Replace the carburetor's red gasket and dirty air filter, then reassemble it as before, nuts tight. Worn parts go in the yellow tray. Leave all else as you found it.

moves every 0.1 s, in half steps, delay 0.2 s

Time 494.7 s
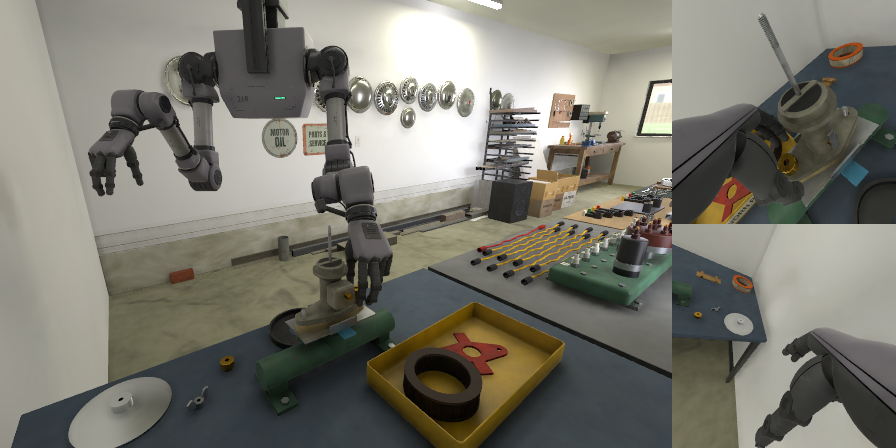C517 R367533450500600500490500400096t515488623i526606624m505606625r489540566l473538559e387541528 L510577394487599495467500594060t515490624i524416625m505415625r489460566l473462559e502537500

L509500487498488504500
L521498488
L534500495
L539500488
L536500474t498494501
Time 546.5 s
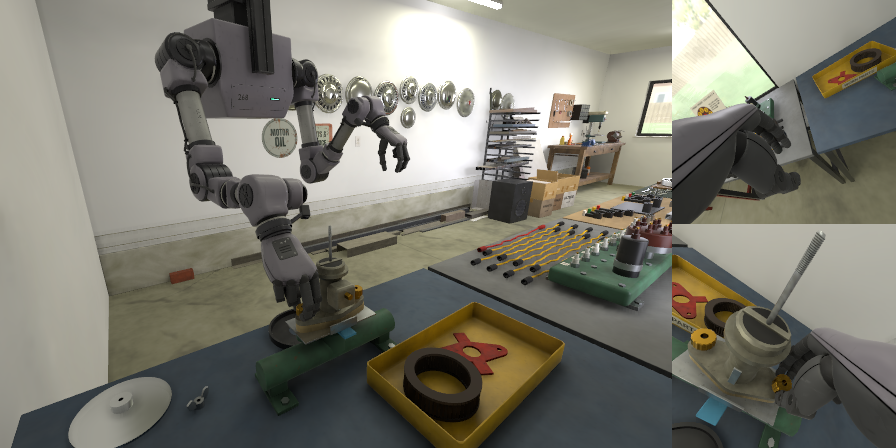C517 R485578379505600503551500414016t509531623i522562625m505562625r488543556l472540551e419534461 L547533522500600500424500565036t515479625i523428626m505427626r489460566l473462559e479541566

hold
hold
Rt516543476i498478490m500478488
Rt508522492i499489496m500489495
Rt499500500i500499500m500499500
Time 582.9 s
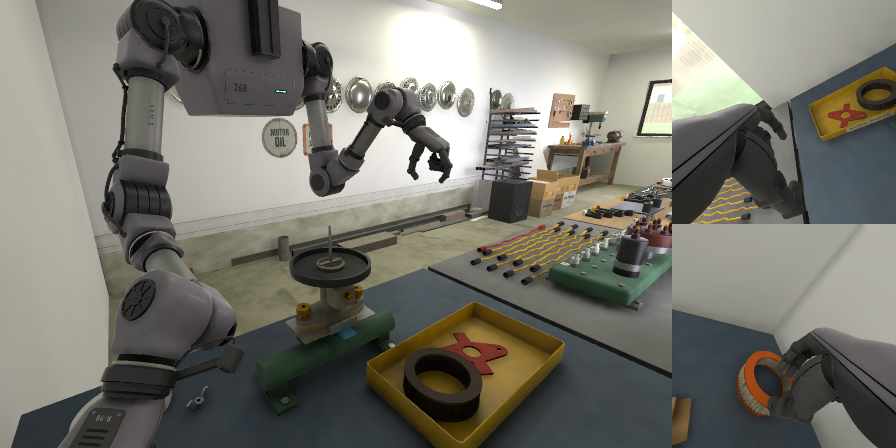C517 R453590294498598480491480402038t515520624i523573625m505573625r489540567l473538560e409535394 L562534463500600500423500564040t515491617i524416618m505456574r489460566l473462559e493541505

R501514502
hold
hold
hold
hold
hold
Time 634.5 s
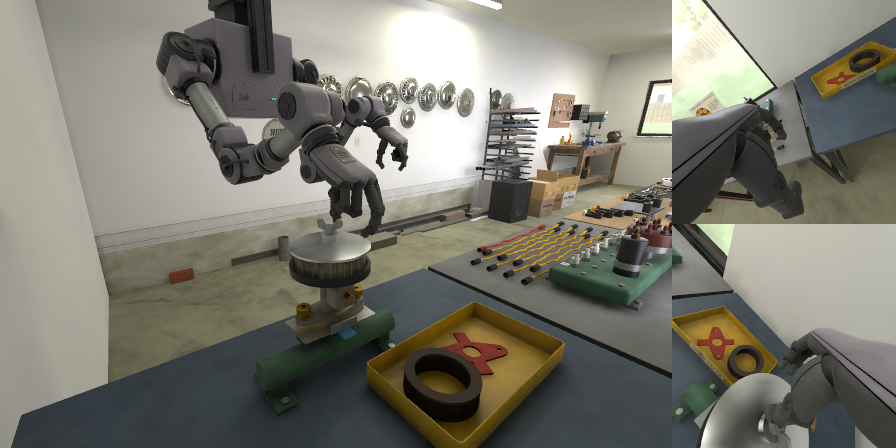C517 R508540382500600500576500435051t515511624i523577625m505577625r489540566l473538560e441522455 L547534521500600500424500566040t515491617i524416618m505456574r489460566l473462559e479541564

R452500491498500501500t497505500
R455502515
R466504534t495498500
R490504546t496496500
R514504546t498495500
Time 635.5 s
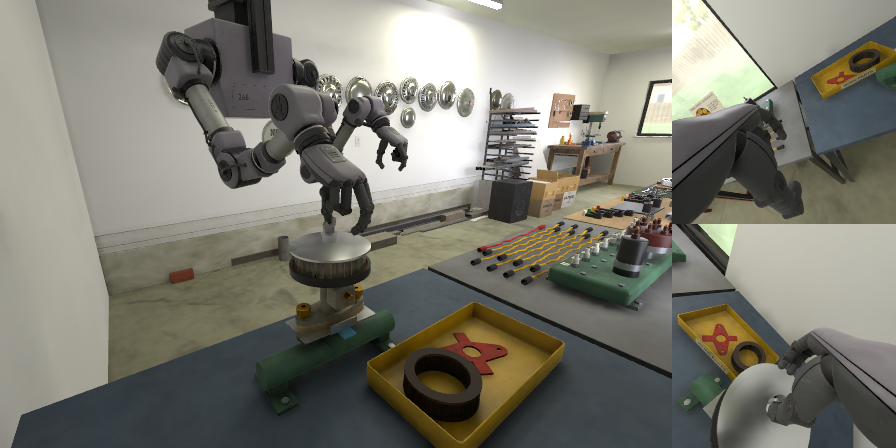C517 R505540387500600500576500435049t512513624i523577625m505577625r489540566l473538560e439525459 L547534521500600500424500566040t515491617i524416618m505456574r489460566l473462559e479541564

R490500455t503505500
R467500468t501506500
R454500484t498506500
R454500508
R464502529t495499501
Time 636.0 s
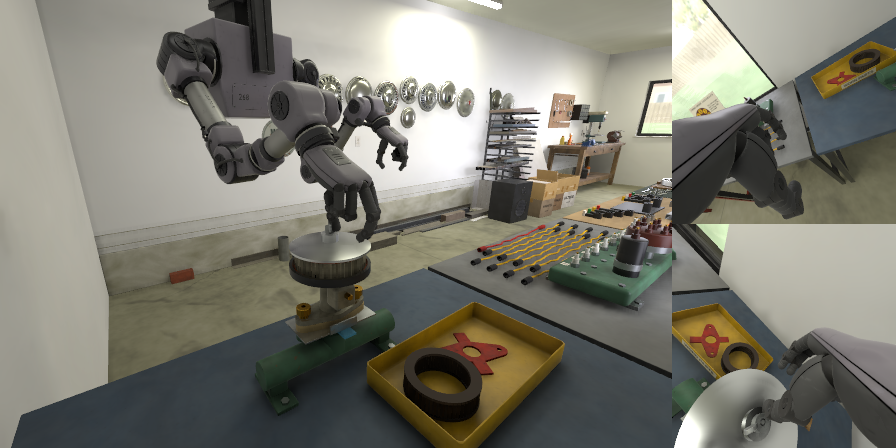C517 R504540378500600500575500434045t520517624i523577625m505577625r489540566l473538560e439521451 L547533521500600500424500566040t515491617i524416618m505456574r489460566l473462559e479541565

R486504541t495496501
R506504540t497494501
R512502526t500495500
Rt502496500
hold
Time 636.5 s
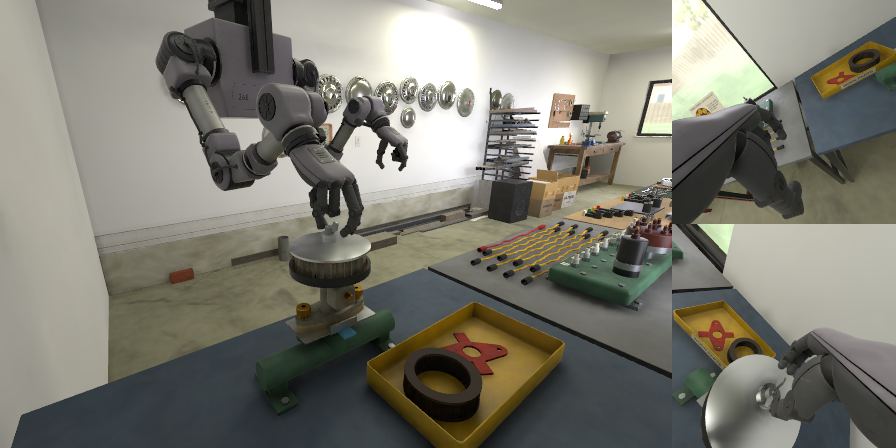C517 R500540385500600500576500435044t512518625i523577625m505577625r489540566l473538560e435526456 L547534521500600500425500566040t515491617i524416618m505456574r489460566l473462559e479541564

Rt503498500
Rt503499500
R505500503t504500500
R508500506
R512500508
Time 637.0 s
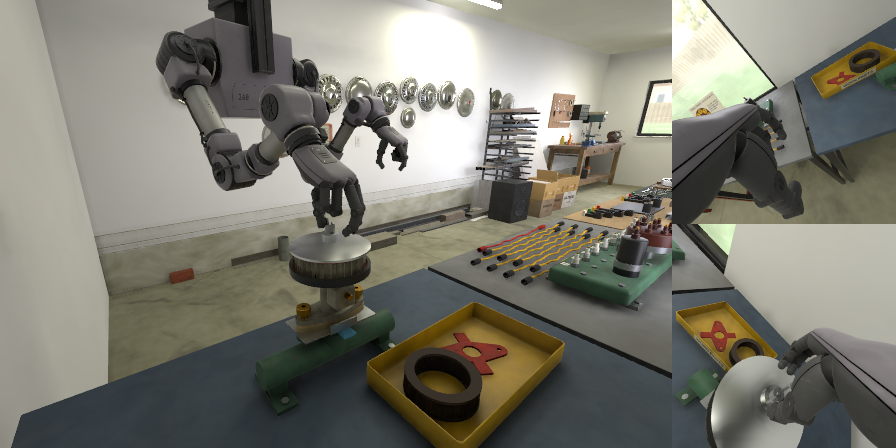C517 R500540386500600500576500435048t513514624i523577625m505577625r489540566l473538560e435526457 L547534521500600500424500566040t515491617i524416618m505456574r489460566l473462559e479541564

R512500505t503502500
R513500502
R511500501
R511500501t502503500
R510500499t502504500
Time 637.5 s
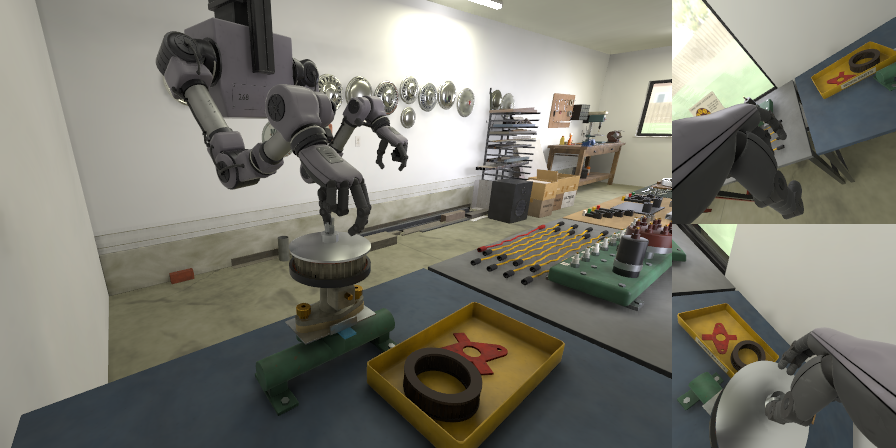C517 R503540387500600500576500435048t515514625i523577625m505577625r489540566l473538560e438525458 L547534521500600500424500566040t515491617i524416618m505456574r489460566l473462559e479541564

R510500496
R510498496t501504500
R512498495t501504500
R510500494
R509500492t500505499
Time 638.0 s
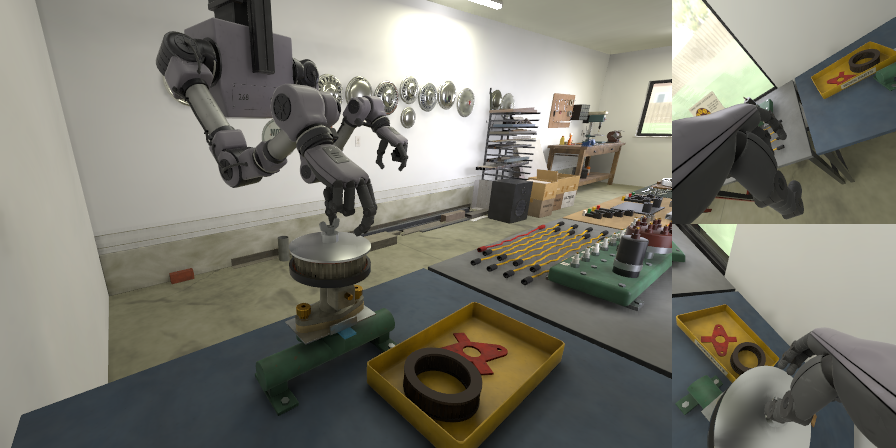C517 R505540386500600500576500435048t516514625i523577625m505577625r489540566l473538560e440524458 L547534521500600500424500566040t515491617i524416618m505456574r489460566l473462559e479541564

R506500492t500506499
R505500490
R505498488
R505498488t500507499
R502498487
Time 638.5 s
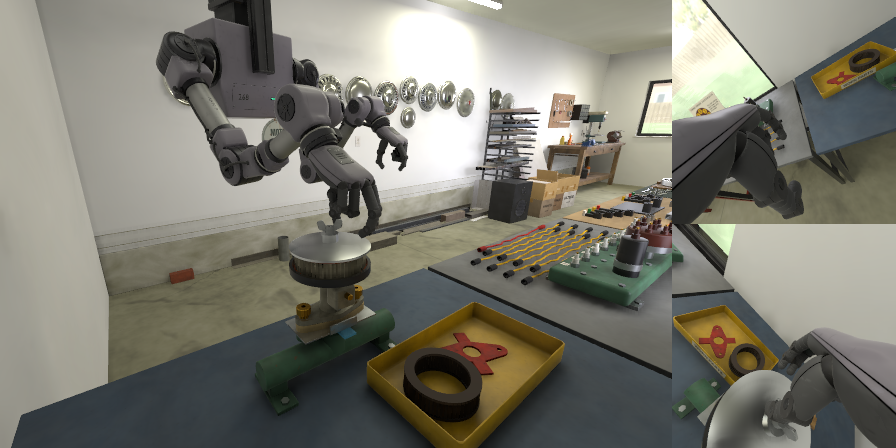C517 R507540385500600500576500435048t516514624i523577625m505577625r489540566l473538560e441523457 L547534521500600500424500566040t515491617i524416618m505456574r489460566l473462559e479541564

R501498486
R500498484t499509500
R497498484
R497498484t497511499
R494498484t496511499
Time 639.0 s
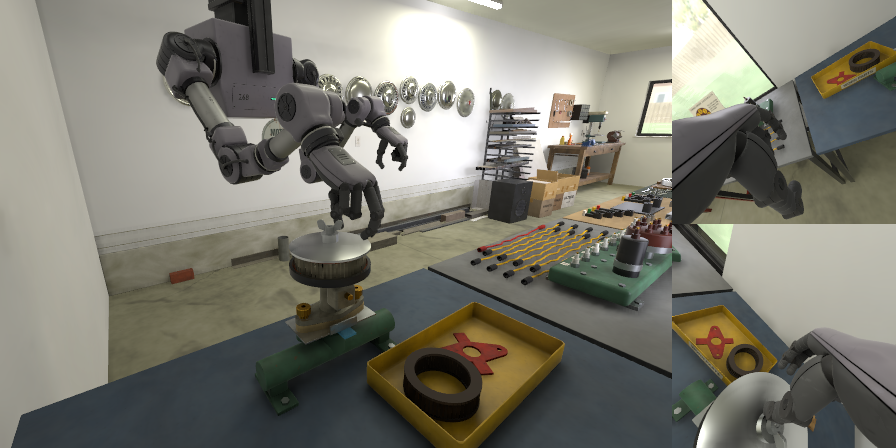C517 R508540382500600501576501434049t517513625i523577625m505577625r489540566l473538560e441521455 L547534522500600500424500566040t515491617i524416618m505456574r489460566l473462559e479541565

R493498485t495512499
R491498484
R488498484t493512498
R487498482
R486498483t491511498
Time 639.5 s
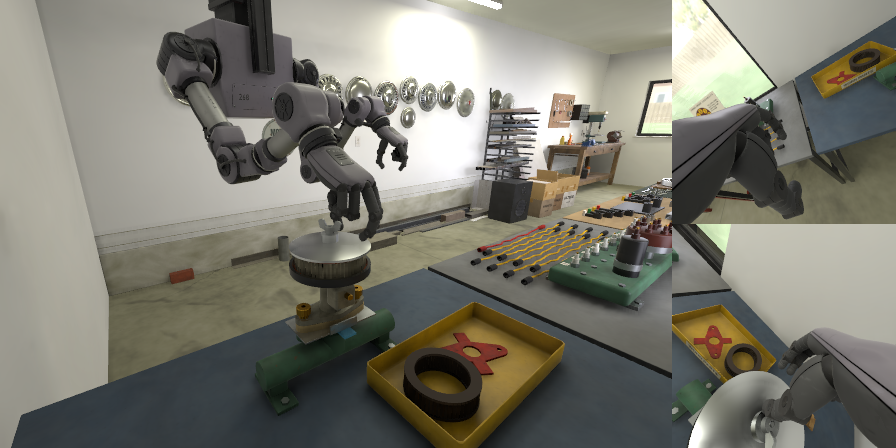C517 R507540381500600501575501434048t519515625i523577625m505577625r489540566l473538560e440521453 L547534522500600500424500566040t515491617i524416618m505456574r489460566l473462559e479541565

R483498483t490510498
R480498483t488510498
R478498484t487508498
R478498484t485506498
R477498486t484504498
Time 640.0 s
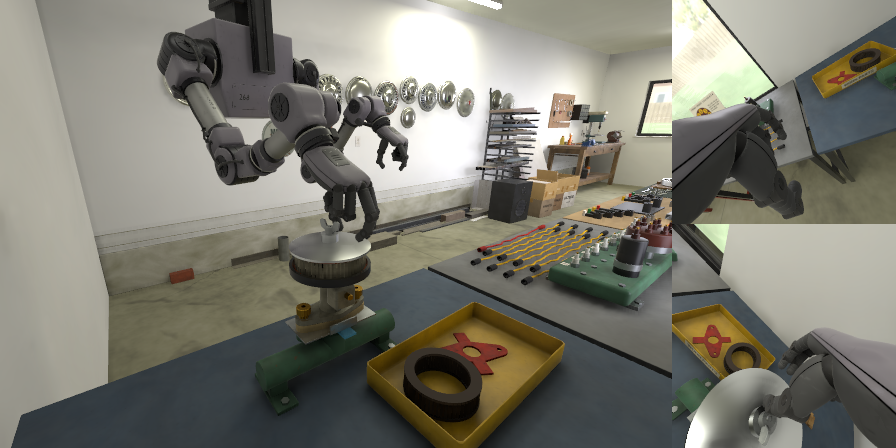C517 R505540380500600501575500434042t521520624i523577625m505577625r489540566l473538560e439522452 L547533522500600500424500566040t515491617i524416618m505456574r489460566l473462559e479541565

R498498494500500500500t482502498
Rt482499499
Rt484497499
Rt487498499
Rt486497499
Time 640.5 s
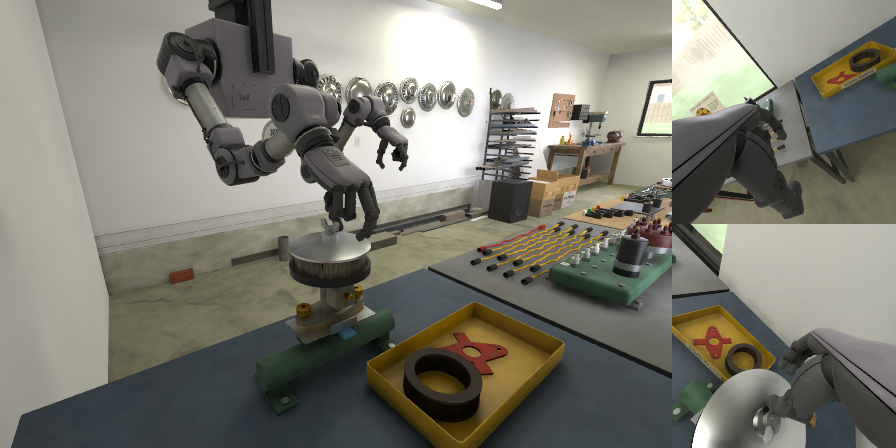C517 R506541382501600502574500433040t516522624i523577625m505577625r489540566l473538560e439522453 L547533522500600500425500566040t515491617i524416618m505456574r489460566l473462559e479541564

Rt486496499
R491498489497496503500t486495499
R500498500495494504500t486494499
R509494508494492505500t486494499
R507480505t488493499
R498464501t493494499
R489454502t496495499
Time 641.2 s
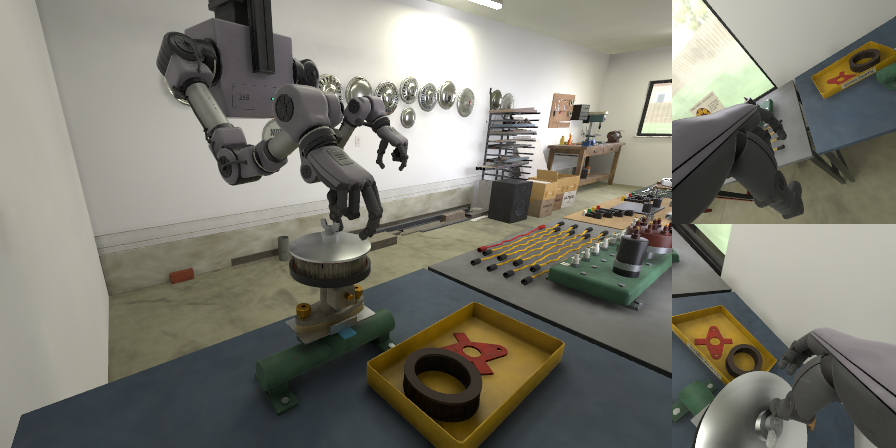C517 R507540383500600500576500435043t510519624i523577625m505577625r489540566l473538560e441522455 L547534521500600500425500566040t515491617i524416618m505456574r489460566l473462559e479541564

R477456510t498496499
R455472531t508500501
R433486550t510503501
R417494564501500502500t508503501
R413498565t504502500
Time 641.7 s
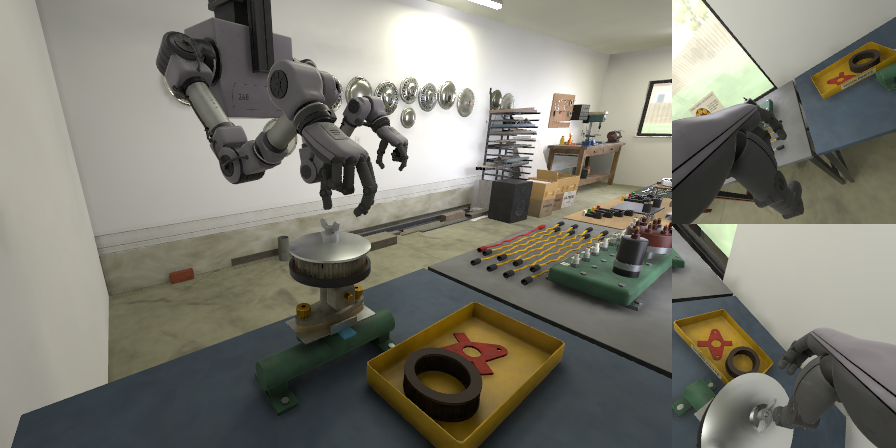C517 R503531386500600498576499436049t506513623i523577625m505577625r489540566l473538560e440522456 L547533521500600500425500566040t515491617i524416618m505456574r489460566l473462559e479541564

R412500566t502501500
R412504563
R410506564
R412508563
R418512558
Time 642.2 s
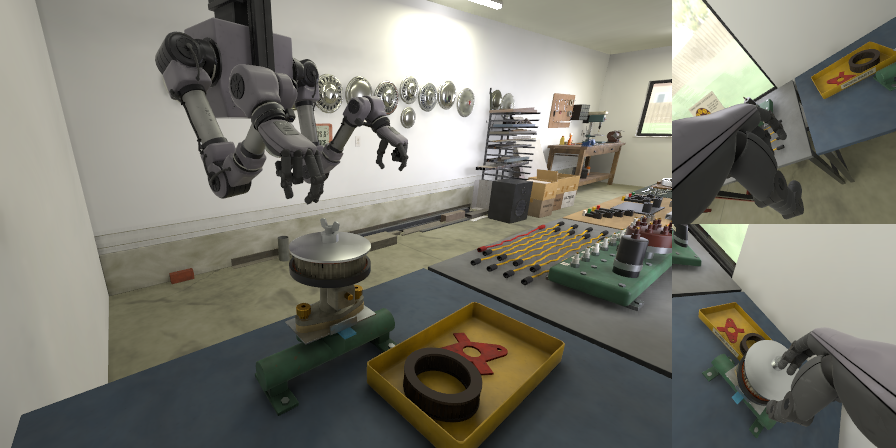C517 R478530404500600498576499436046t515516624i523577625m505577625r489540566l473538560e423536470 L547534521500600500425500566040t515491617i524416618m505456574r489460566l473462559e479541565

R424514553
R442512540
R461508526
R482504510
hold
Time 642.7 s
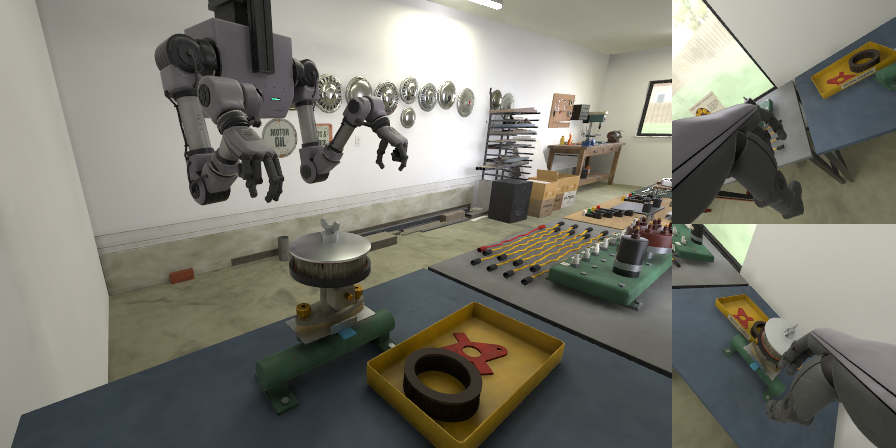C517 R460533417499600498576500436046t515516624i523577625m505577625r489540566l473538560e408540478 L547534521499600500425500566040t515491617i524416618m505456574r489460566l473462559e479541565

hold
hold
hold
hold
hold
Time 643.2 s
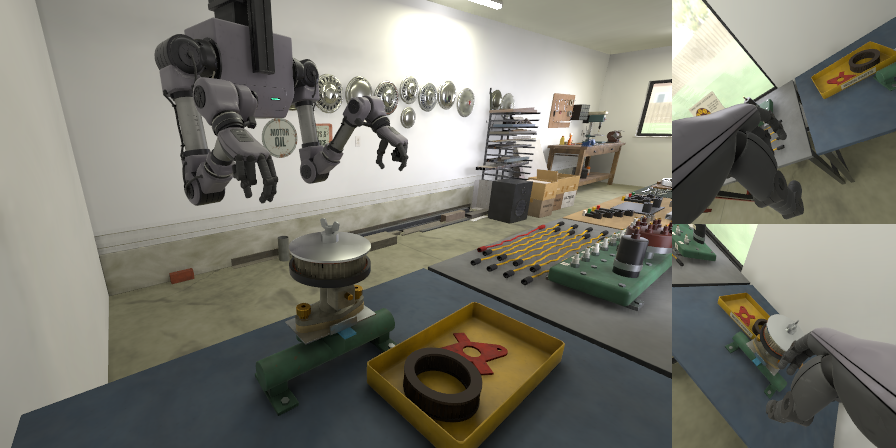C517 R458533418499600499577500436046t515516624i523577625m505577625r489540566l473538560e405541479 L547534521500600500424500566040t515491617i524416618m505456574r489460566l473462559e479541564

hold
hold
hold
hold
hold
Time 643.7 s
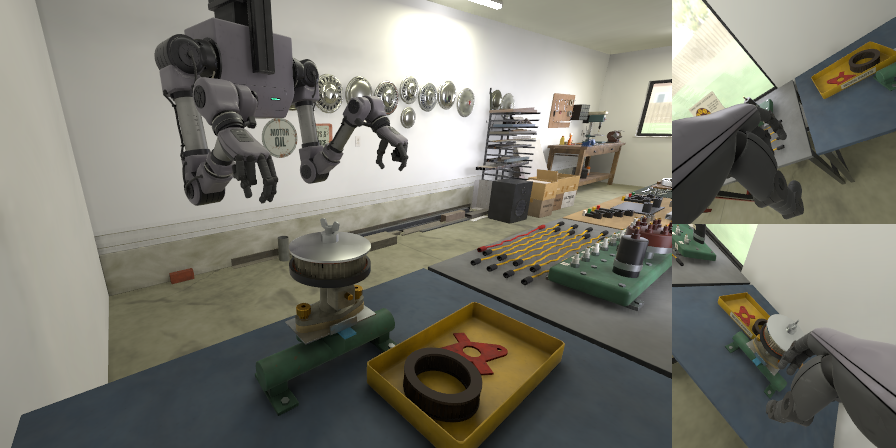C517 R458533418499600499576500436046t515516624i523577625m505577625r489540566l473538560e405541479 L547534521500600500424500566040t515491617i524416618m505456574r489460566l473462559e479541564

done
